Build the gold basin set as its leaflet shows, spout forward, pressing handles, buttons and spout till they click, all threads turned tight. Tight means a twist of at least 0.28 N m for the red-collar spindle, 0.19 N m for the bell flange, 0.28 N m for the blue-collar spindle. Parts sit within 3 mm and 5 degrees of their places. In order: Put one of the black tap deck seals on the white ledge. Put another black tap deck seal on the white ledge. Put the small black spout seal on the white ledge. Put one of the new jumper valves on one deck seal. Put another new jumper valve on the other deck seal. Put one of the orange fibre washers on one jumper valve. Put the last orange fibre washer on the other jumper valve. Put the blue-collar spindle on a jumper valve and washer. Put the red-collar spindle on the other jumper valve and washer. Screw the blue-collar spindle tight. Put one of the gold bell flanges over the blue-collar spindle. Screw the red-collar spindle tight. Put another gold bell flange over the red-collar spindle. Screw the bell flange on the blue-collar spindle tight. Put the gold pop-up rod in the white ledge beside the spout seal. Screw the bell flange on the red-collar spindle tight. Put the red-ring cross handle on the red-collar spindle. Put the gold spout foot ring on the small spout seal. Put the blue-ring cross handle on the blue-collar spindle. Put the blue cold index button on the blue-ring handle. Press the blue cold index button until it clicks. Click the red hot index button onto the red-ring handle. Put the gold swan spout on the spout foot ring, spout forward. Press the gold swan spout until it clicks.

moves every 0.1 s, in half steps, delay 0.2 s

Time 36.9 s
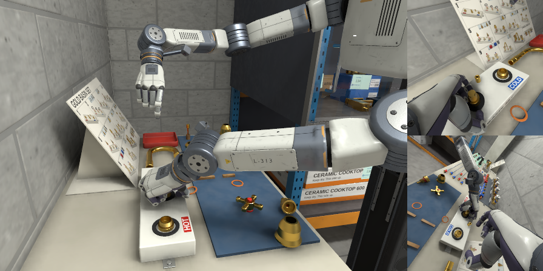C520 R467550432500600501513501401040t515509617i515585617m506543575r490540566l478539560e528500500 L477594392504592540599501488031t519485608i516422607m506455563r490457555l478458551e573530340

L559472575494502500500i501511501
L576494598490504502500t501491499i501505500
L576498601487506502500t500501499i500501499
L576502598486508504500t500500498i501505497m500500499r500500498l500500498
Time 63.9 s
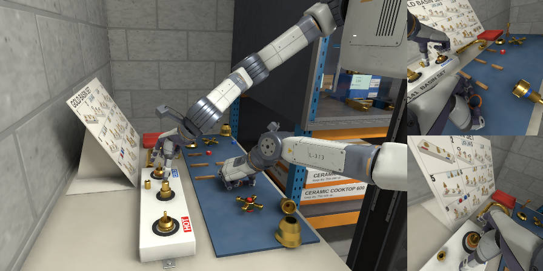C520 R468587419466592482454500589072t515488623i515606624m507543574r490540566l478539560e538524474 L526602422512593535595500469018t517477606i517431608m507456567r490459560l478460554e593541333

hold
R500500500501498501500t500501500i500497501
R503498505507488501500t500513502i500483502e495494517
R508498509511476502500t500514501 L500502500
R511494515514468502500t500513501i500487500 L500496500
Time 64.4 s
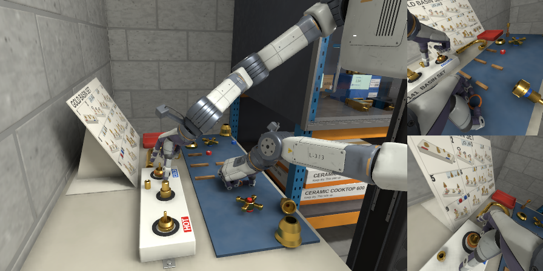C520 R468587419466592482453500589072t515488623i515605624m507543574r490540566l478539560e538524474 L526602422512593535595500469018t517477606i517431608m507456567r490459560l478460554e593541333

R514494515516466503500t500507500i500490499 L500484500e495492493
R517492518517466502500i500489500 L496464496t499499499m500499499r500499499e492486485
R519492517519466503500t500502498i500494500 L489446488i501503499r500499500e486478477
R522490520519466503500t500509499i500495500 L474436466m500500501e481466464
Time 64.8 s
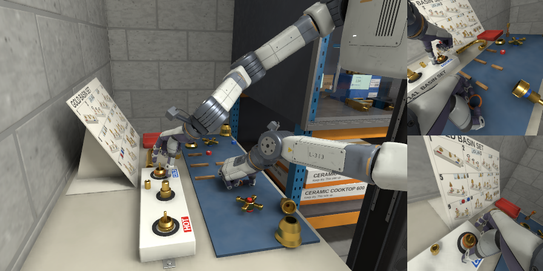C520 R470586422467593485438491578046t515504626i515586625m507543574r490540566l478539560e537523481 L526601422512593535595499469018t517477607i517431608m507456567r490459560l478460554e592540332

R524490521517464505500t500511500i500497500 L454432443r500500501l500500501e475452453
R523490523516464503500t500502500i500499500 L441440425i500503499e473444449
R523492523517464502500t500503500i500494499m500500499r500500499l501500499 L433452419e475442453
R523490523519464503500t500503500i500499500m500500501r500501500l501500500 L429462412e476442457
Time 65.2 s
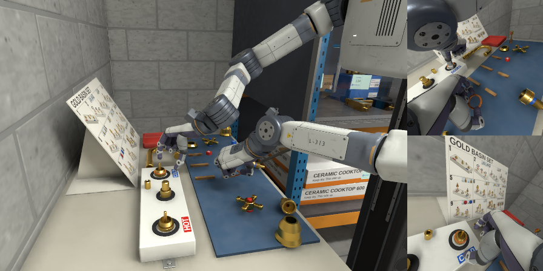C520 R475584426468594489420479556033t515512624i515577625m507543574r490540566l478539560e537520494 L520588414512593535595500469018t517477607i518431608m507456568r490458560l478460554e588531323

R524490524519462503500 L428470409
R524490524519462503500t499500500r500500501 L425478406
R524488524519462503500t500504500i500496500m500500499r500500499l500500499e500470551 L426484409
R524490521519462503500t500503500i499500500m499500500r500499500l500500499e501468547 L426490409
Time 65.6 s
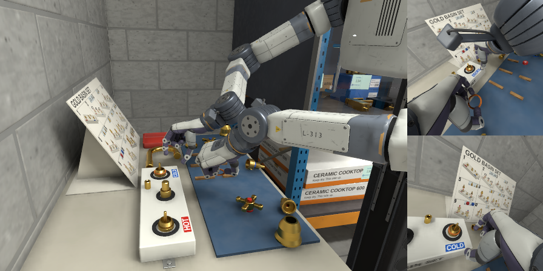C520 R479582430468594492410472535030t515514624i515576625m507543574r490540566l479539560e536517502 L508581399512593535595500469018t517477607i517431608m507456568r490459560l478460555e584523317

R523490523519462503500t500505500i500497500m500500499r500500499e502468545 L427496408
R523490523519462503500t500501500i500502500m500500501r500500501l500500501e505468545 L427504408
R524490524520462505500i500502500e507468546 L428512409
R524490524519462503500e508468545 L439522424l501500500
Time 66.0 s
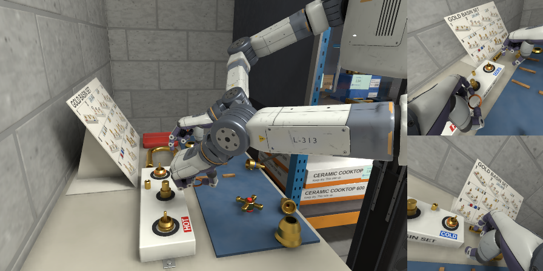C520 R484580436467594497406467503026t515518624i515574625m506543574r490540565l479539559e537510514 L492579379512593536595500469018t517477607i517431608m507456568r490459560l478460555e579516316

R524490524519462503500e511468545 L453526442t500498499i501504499
R524490524519462503500m500500499e512468543 L474522469m500500499r500500499l501500499
R525490523519462503500e512466540
R525490523519462503500e512464540 Li500503499
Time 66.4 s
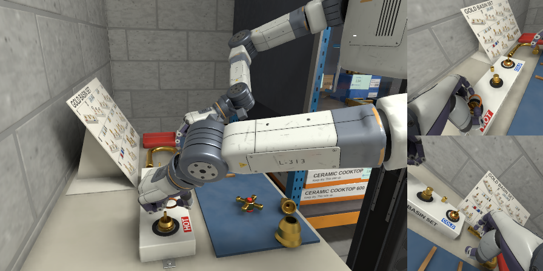C520 R489577441465594500410466474027t515518624i515576625m506543575r490540566l479539560e539503523 L481583364512593536595500469018t517477607i517431608m507456568r490459560l479460555e574517322

R525488523519462503500 Lt499499499
R524490524519462503500 L501500499m500500501r500500501l500500501
R524490524519464503500
R524490524519464503500 Lt500499499
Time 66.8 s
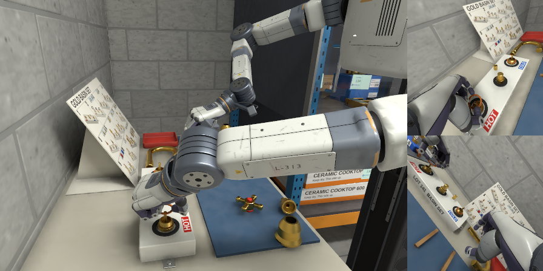C520 R494575445462592503421469448027t515518624i515576625m506543574r490540566l479539560e541497530 L481583364512593535595500469018t517477607i517431608m507456567r490459559l479460554e574517322

R523490523517464502500
R521492522516464503500e514464526
R520492520516466503500
R518494516517466502500
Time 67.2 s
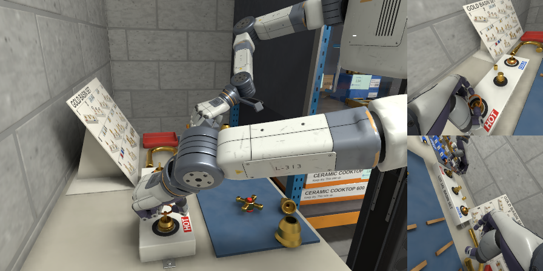C520 R498573450459591504435474428027t515518624i515576625m506543574r490540566l479539560e544492536 L480583364512593535595500469018t516477606i517431608m507456568r490459560l478460555e574517322

R515494516517466502500
R513496512517468502500
R509496511516470503500
R506496505
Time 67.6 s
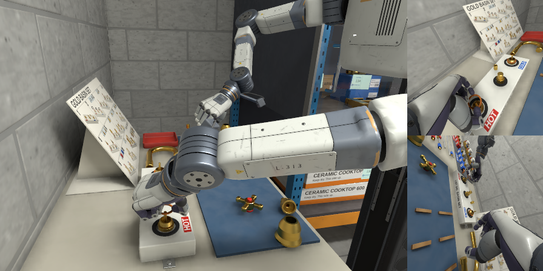C520 R501572453456590504455482413027t515518624i515576625m506543574r490540566l479539560e546485539 L481583364512593535595500469018t516477606i517431608m507456568r490459560l478460555e574517322

R503498503503492500500
hold
hold
hold
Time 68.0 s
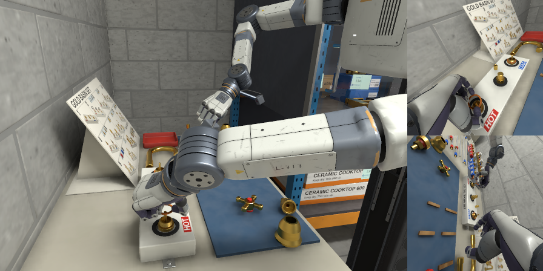C520 R503571455454589504468488406027t515518624i515576625m506543574r490540566l479539560e546482540 L481583364512593535595500469018t516477606i517431608m507456568r490459560l478460555e574517322

R520510496503494505500 L499504499500500497500
R543520491505488512500 L499508499500500494500
R569528486508482518500 L500520500
R579532487507478522500 L500532503
R584534484509474526500 L501536501
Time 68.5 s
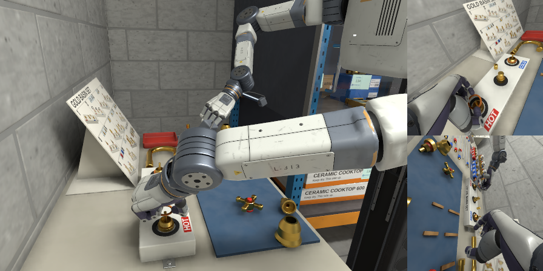C520 R508574453449586504473488404027t515518624i515576625m506543574r490540566l479539560e548486541 L480584363514592535595497469018t517477606i517431608m507456568r490459560l478460555e573517323

R587538484510472528500 L500530500
R588538482510470528500e524558500 L499520499
R587538484510472528500 L500514500i500502499
R586536485509472526500 L500510500t499500500i500501500
